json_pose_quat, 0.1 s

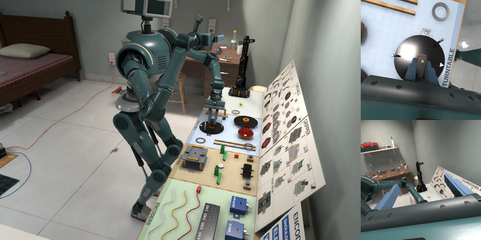R 381 -108 1293, 29 95 -7, 95 -29 9, 110. L 415 -34 817, 0 -44 -90, -100 0 0, 19. Base. Camera 602 -1325 1547, -24 84 -49, 96 29 2
{"right": {"position": [0.381, -0.108, 1.293], "rotation": [0.379, -0.567, -0.462, -0.567], "gripper": 0.110}, "left": {"position": [0.415, -0.034, 0.817], "rotation": [0.159, 0.688, -0.690, 0.161], "gripper": 0.019}, "base": [0.000, 0.000, 0.000]}

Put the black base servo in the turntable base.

{"left": {"gripper": 0.034}}
